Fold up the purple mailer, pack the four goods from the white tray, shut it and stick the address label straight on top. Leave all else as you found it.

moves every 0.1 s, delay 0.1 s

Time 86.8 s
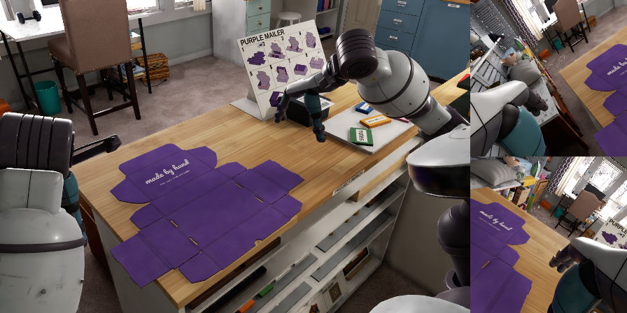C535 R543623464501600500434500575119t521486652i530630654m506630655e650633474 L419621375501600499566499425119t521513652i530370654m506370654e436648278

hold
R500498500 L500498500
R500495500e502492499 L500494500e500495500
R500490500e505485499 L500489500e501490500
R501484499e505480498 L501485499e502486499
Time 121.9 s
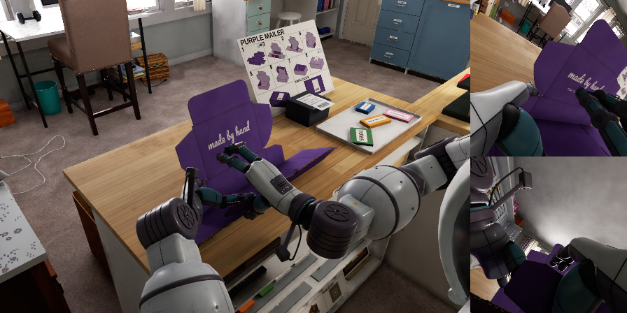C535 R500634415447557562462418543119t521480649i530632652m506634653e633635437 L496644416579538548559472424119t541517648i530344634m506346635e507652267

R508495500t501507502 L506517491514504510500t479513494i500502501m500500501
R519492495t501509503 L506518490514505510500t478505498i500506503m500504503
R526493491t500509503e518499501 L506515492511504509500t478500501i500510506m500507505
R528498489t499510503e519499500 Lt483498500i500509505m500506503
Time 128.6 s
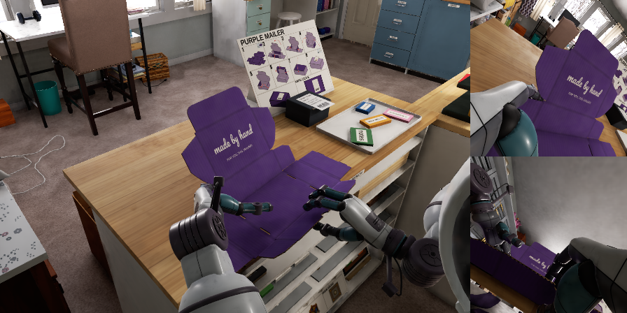C535 R548655412433548557464412531034t521530653i530584654m506585654e681621440 L504646419571539559570469436119t521531642i529351641m506352643e522659269

Rt500505500i500496500m500496500 L502499501499500500500
Rt500505500i500496500m500496500 Li501502502
Rt500505500i500496500m500496500
Rt500505500i500496500m499496500
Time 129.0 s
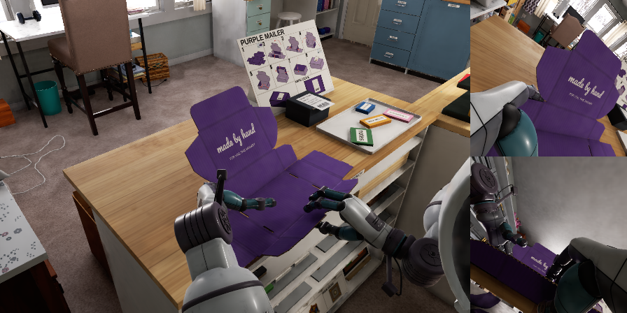C535 R548655412433548557463412531023t521536653i529579654m506579654e682620440 L504646419571539559570468436119t521531642i530353643m506352643e521659269

Rt500505500i500496500m499496500 Li500501500
Rt500505500i500496500m500496500
Rt500505500i500495500m500495500
Rt500505500i500495500m500495500
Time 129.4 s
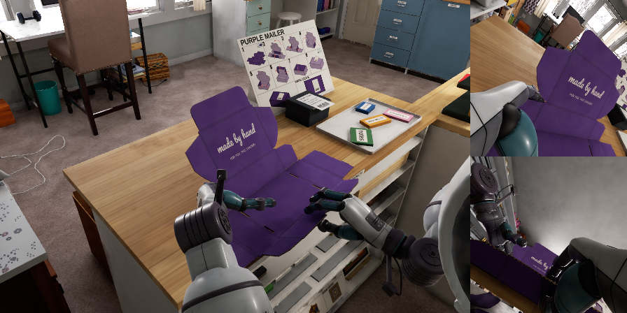C535 R548655412433548557463412531011t522542654i529574655m506574654e682620440 L504646419571539558570469436119t521531642i530354643m506352643e521659269

Rt500505500i500495500m500495500
Rt500501500i500495500m500495500 Li500499500
Ri500495500m500495500
Ri500495500m500495500
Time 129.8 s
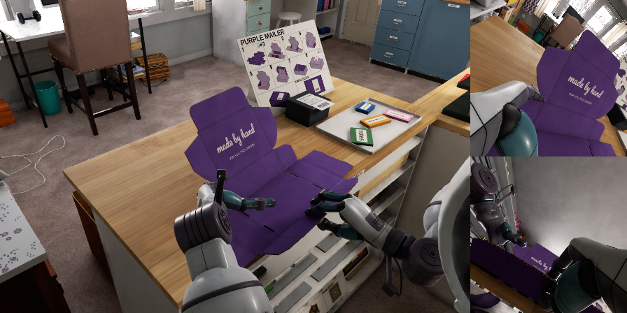C535 R548655412433548557463412531002t522545654i529567655m506568654e682620440 L504646419571539558570469436119t521531642i530353642m506352643e521659269

R502500500499500500500t500503499i500500499m500502500
R506500500498502498500t500500499i500505500m500506500
R508500499498503497500t500496500i500511501m500509500
R506500499t500494500i500509500m500508500
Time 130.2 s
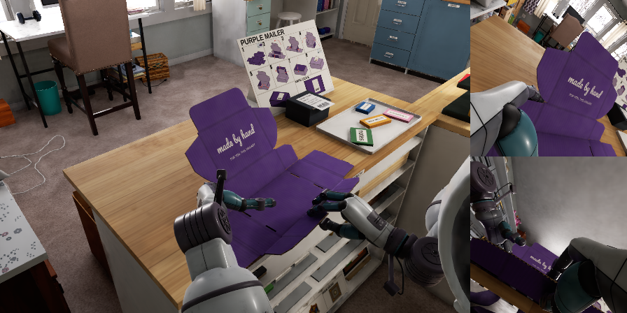C535 R550655412436551558462414534008t522544653i529572655m506572654e683620440 L504646419571539558570469436119t521531642i530353643m506352643e521659269

Rt500495500
R500500500
Rt500505500i500496500m500496500
hold
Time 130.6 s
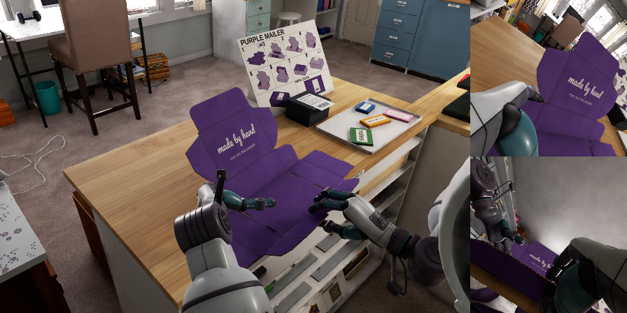C535 R550656412436551558462414534015t521540653i529576655m506576654e683620440 L504646419571539558570469436119t521531642i530353643m506352643e521659269

Rt500505500i500495500m500495500
Rt500505500i500495500m500495500
Rt500504500i500495500m500495500
Rt500504500i500495500m500495500
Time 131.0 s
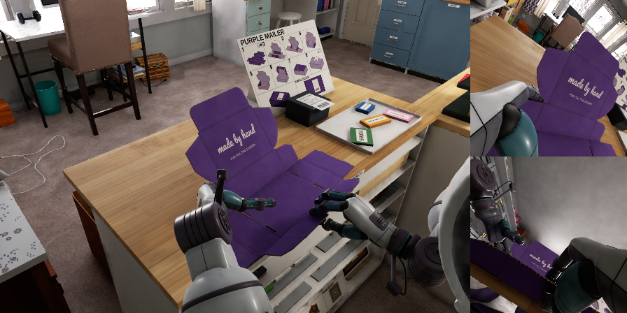C535 R550656412436551558462414534002t522547653i529569655m506569655e683620440 L504646419571539558570469436119t521531642i530353643m506352643e521659269

Rt500501500i500497500m500499500
Rt501511496i500494497m500497498
Rt502520492i500489495m501495497
Rt503524490i500486493m501493496
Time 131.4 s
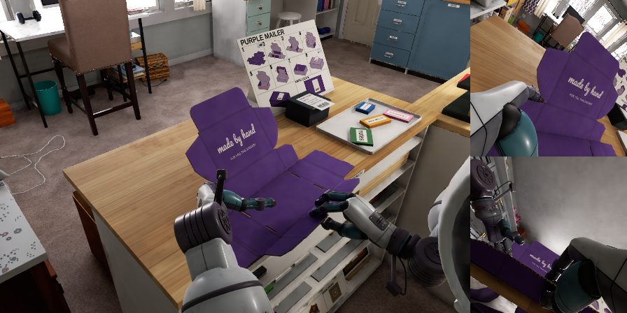C535 R550656412436551558462414534000t522549653i530567654m506568654e683620440 L504646419571539558570469436119t521531642i530353643m506352643e521659269

Rt502522491
Ri499485494m500492496
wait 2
R498498500497500497500 L505496500499502499500
R496496500494501494500e496496505 L509493501498504499500
R495495501493501493500 L506494503498504499500i500501500
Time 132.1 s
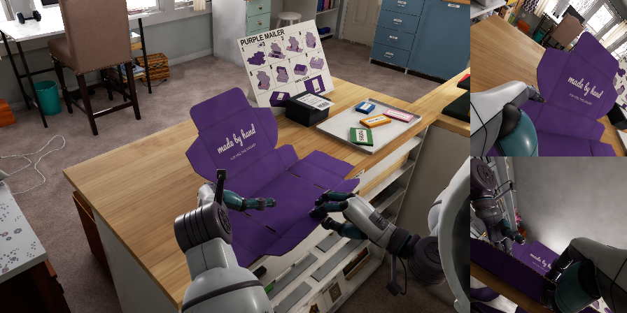C535 R550655412438554557460416536000t522549653i530567654m505567654e683619441 L506645419572539557569467435119t521531642i530352642m506352643e520658270

R494495501492501492500 L501498505498503498500
R491494501490502490500 L499500505498502498500
R487492501488502488500 L500499505498502499500
R485492501487502487500e479500510 L501498504497502499500i500502501
